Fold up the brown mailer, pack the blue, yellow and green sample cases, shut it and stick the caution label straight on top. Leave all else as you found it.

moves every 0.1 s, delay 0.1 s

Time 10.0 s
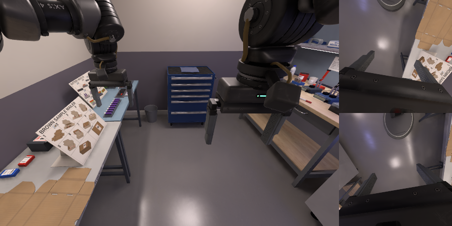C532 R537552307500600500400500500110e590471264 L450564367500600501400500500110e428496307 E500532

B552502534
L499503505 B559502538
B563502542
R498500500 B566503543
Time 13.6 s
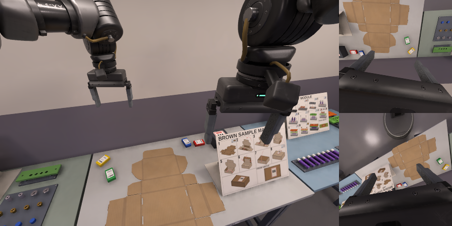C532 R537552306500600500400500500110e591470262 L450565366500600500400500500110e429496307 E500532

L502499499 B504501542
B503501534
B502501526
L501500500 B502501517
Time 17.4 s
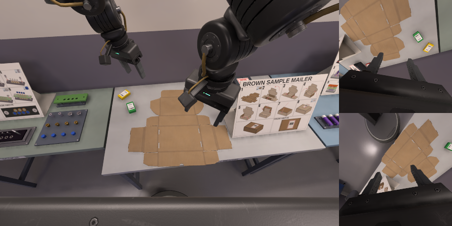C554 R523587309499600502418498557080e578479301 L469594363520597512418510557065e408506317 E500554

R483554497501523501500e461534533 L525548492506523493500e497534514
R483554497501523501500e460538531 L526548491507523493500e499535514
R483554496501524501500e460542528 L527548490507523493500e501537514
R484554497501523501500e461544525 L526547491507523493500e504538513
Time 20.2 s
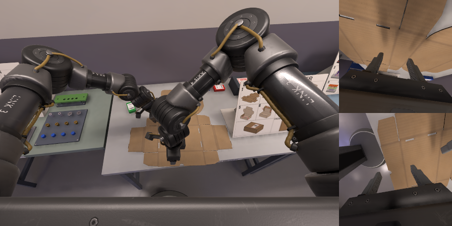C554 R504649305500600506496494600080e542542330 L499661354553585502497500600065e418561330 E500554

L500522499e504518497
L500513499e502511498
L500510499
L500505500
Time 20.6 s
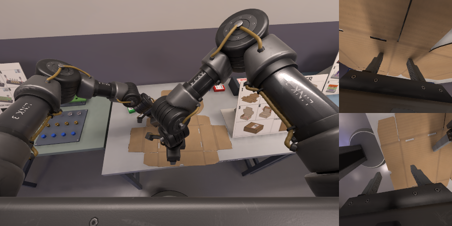C554 R504649305500600506496494600080e542542330 L499670354553585502496500600065e420570329 E500554

R499501501 L499505500500500501500
R494507502e500513501 L492505502
R487512504e498524501 L485505504
R483516504e494525499 L477505505
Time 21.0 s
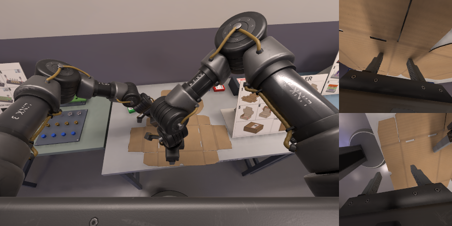C554 R503651306500600506496494600080e542543331 L498669354554584502497500600065e419570329 E500554

R480517505e492526498 L475505505
R480517504e492527497 L475505505
R481516504e493525497 L475505505
R482516505 L477505505
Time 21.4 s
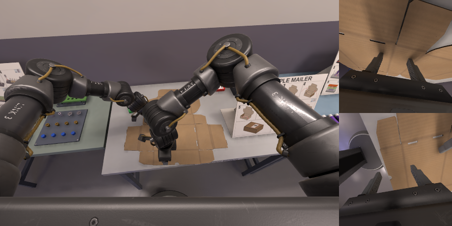C554 R496657307500600506496494600080e540554330 L491670356553585502497500600065e414570329 E500554

R483516504e490519495 L480505504
R484513504e493519496 L483505503e489505495
R488510502e497518496 L486505502e489508495
R493506502 L490505501e492506496
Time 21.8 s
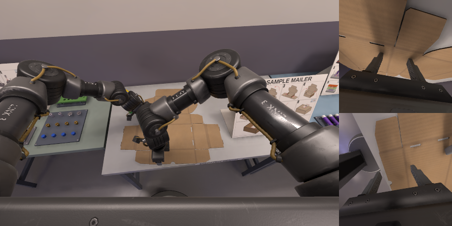C554 R489663308500600506496494600080e536562328 L485670357554584502497500600065e410570327 E500554

L494505501e497502498
Le501501500
hold
hold
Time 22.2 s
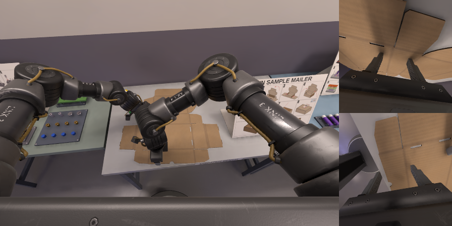C554 R488664309500600506496494600080e535565328 L484670358554584502497500600065e407571326 E500554

R494501500500501500500 L491505501
R489502500 L485505501
R486502499 L481505501
R487502500 L483505501
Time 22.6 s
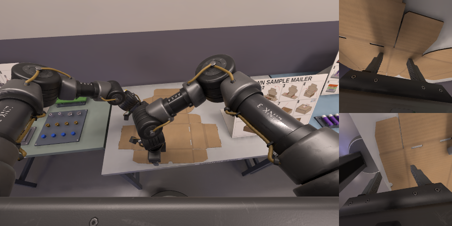C554 R486664308500600506497494600080e533565327 L481670358554584502497500600065e406571326 E500554

R489502499 L485505501
R492502500500501500500 L488505501
L493505500
L497505500
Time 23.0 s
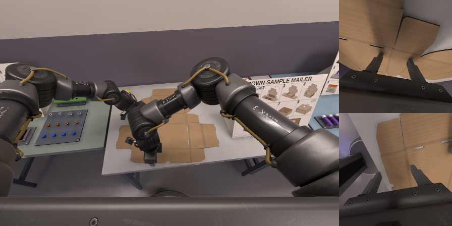C554 R482665308500600506498494600080e530566325 L477670358554584502497500600065e403570325 E500554

hold
hold
R499507501 L498506500500501501500
R499514502e503515498 L498506499
R499516502e504520497 L498506499500501501500
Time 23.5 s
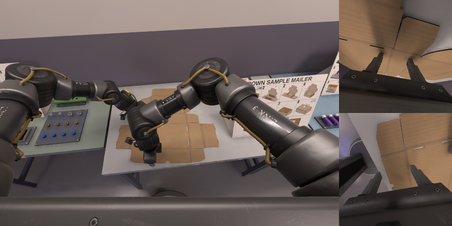C554 R482665308500600506498494600080e530566325 L477670358554584502497500600065e403570325 E500554

R500513502e505518498
R500510501e503512498
R500508501
hold
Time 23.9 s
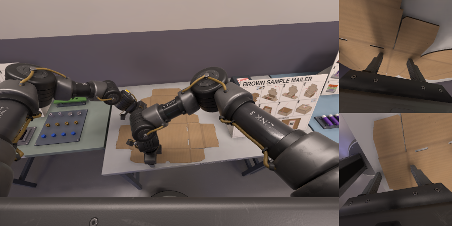C554 R482671308500600506498494600080e531573324 L477670358554584502497500600065e403570325 E500554

hold
hold
R500503504 L498508499
R500503507 L498509499
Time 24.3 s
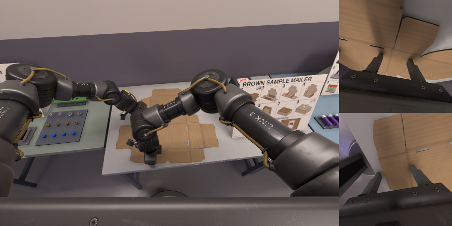C554 R482671308500600505498495600080e531574324 L477670358554584502497500600065e403570325 E500554

R500503510
R500502513
R500499513
R500497508
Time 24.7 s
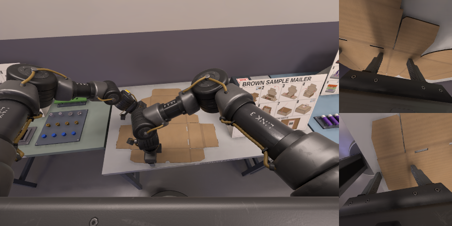C554 R482671310500600504497496600081e532574325 L477670359554584502497500600065e403571325 E500554

R500496501
R500498497
R500502496
R500504497
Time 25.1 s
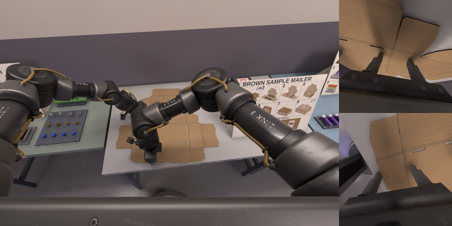C554 R482670310500600506498494600080e532573325 L477670359554584502497500600065e403571325 E500554

R500504501
R500503505
R500503508
R500502510
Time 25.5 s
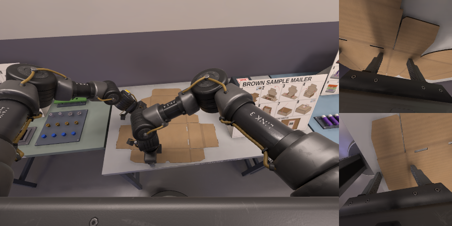C554 R482671309500600506498494600081e531574324 L477670359554584502497500600065e403571325 E500554

R500498509506501500500
R500494507511501500500
R500490505515500500500
R500488505515500501500
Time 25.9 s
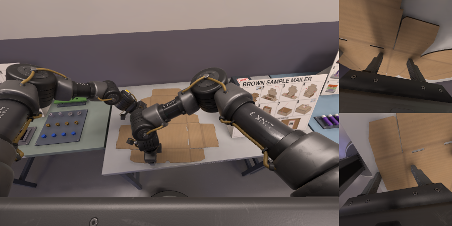C554 R482670311500599511498489599082e530573324 L477670359554584502497500600065e403571325 E500554

R500487505513500501500
R500486506510500500500
R500486507507500499500
R500485509506500499500
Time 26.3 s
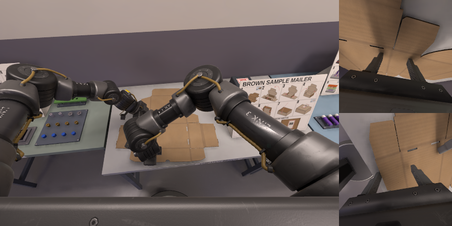C554 R482666311499596526498474596082e525570323 L477670359554584501497500600065e403571325 E500554

R500483513505500500500
R500482516504501500500
R500483521504501500500
R500485523505501500500e499479503
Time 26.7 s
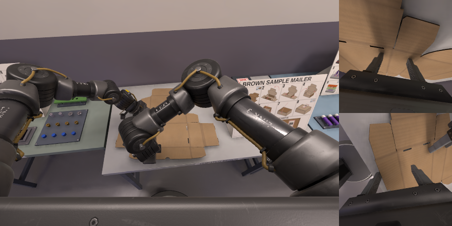C554 R482659313499595531498469595083e524565323 L477670359554584501497500600064e404570325 E500554

R500485514505500500500e492475499
R500487501503500500500
R500502485500500500500e493505496
R500519476497500500500e497528495
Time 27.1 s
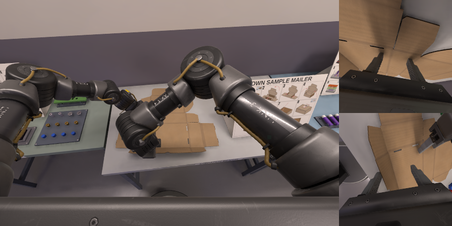C554 R482654316499594535498465594081e523557323 L477670359554584501497500600065e404570325 E500554

R501535478495500500500
R501539489496500500500
R500529504
R499512514499500500500
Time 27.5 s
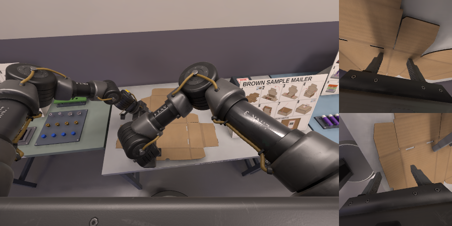C554 R482664309499595530498470595080e523568321 L477670359554584502497500600065e403570325 E500554

R499494516500500500500
R500483513502500500500
R500477511503500500500
R500476514504500500500
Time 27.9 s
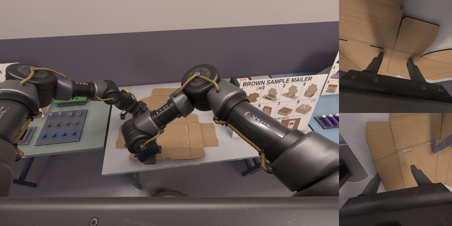C554 R482664313499595530498470595080e524568322 L477670359554584502497500600065e403570325 E500554

R500477518505500500500
R500479523507500500500e497476502
R500483528509500500500
R500488531511500500500
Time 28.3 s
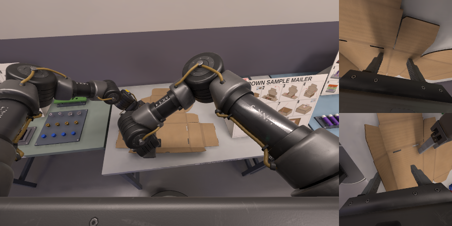C554 R481655319499593537498463593081e524560323 L477670359554584501497500600065e404570325 E500554

R500494532511500500500
R500499532510500500500
R500503531508500500500
R500505530508500500500
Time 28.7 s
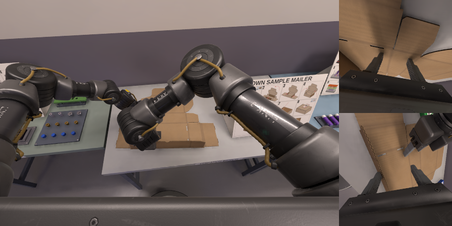C554 R481652330499588548498452588081e523557323 L477670359554584502497500600065e403570325 E500554

R500509526507500500500
R500513521505500500500e504516500
R500516517e508521501
R501518516e509522501
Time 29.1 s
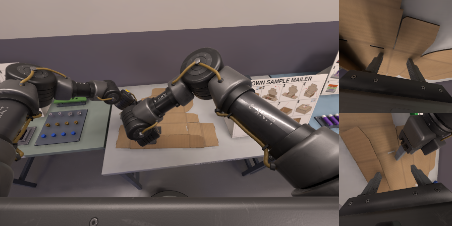C554 R481655338499584554498446584081e524560323 L477670359554584502497500600065e403570325 E500554

R502520515e506521499
R502521515503501500500e504521498
R502519514
R502514512
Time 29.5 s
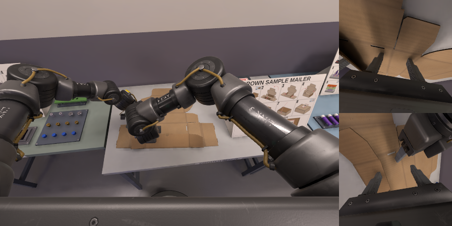C554 R480658341499585553498447585079e526565325 L476670360553585502497499600064e403571326 E500554

R502501504
R502487494503501500500
R502482478499500500500e489480498 L499509498
R502484465493500500500e489476498
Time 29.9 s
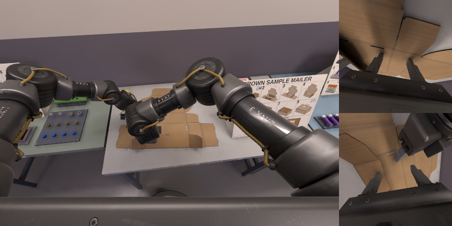C554 R481657339499584553498446584080e527565324 L477670359554584502497500600064e404570325 E500554

R502494459489500499500e491483498
R502501459488500499500e491487497
R509501454491500499500e491495496
R518496451494500500500e495502497
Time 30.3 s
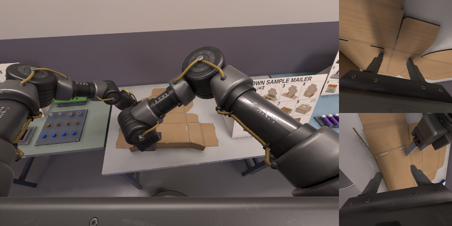C554 R482653325499590543498457590080e523557324 L477670359554584502497500600064e403570325 E500554

R530494453491500500500e505495502
R539494462486500500500e518478510
R545495472482501499500e537477517 Le503502501
R546496477479500499500e554487522
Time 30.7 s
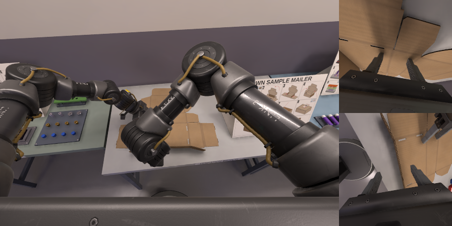C554 R492650307499595532498468595080e525553325 L477669359554584502497500600064e403570325 E500554

R546497479478500499500e566500522
R543498481479500499500e566504518
R529498487485500500500e547502510
Re521500503
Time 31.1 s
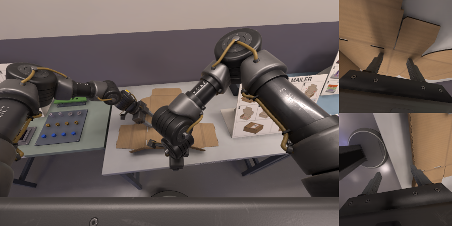C554 R509649298500600506498494600080e546552332 L477670359554584502497500600064e404570325 E500554

hold
hold
hold
hold
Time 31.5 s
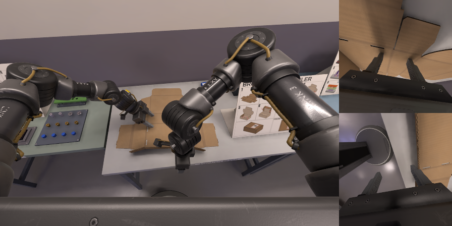C554 R512649297500600500498500600080e552552333 L477670359554584502497500600064e404570325 E500554

R501501502
R501502502
hold
R500501502
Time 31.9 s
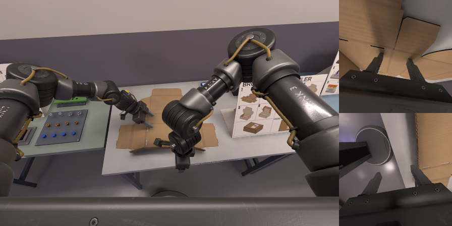C554 R512649297499600500498500600080e552552333 L477670359554584502497500600064e404570325 E500554

R500501502500500499500
hold
hold
R496499522507500500500
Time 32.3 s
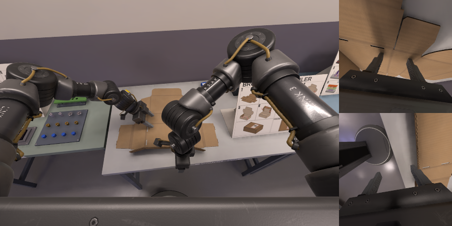C554 R512649297500600500498500600080e552552333 L477670359554584502497500600064e404570325 E500554

R493498543515500501500
R491500553519500501500
R491505547520500500500
R491513538520500500500
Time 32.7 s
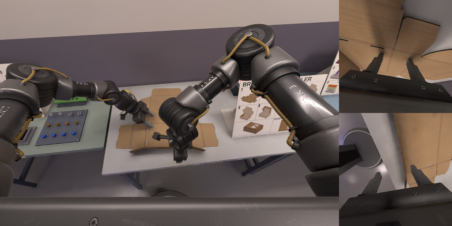C554 R510649310499599516498484599080e550550333 L477670359554584502497500600064e404570325 E500554

R492518529519500500500
R495514519512499501500
R498506514506499501500
R500498517505500501500
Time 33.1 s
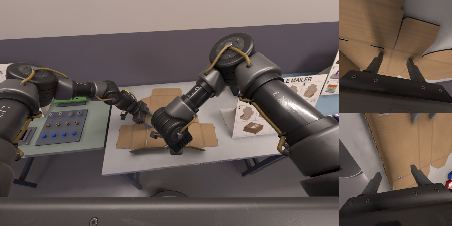C554 R507654321499593538497462593080e542554331 L477670359554584502497500600064e404570325 E500554

R500495524508500500500
R499496528510500500500
R499500529509500500500
R499504528508500500500
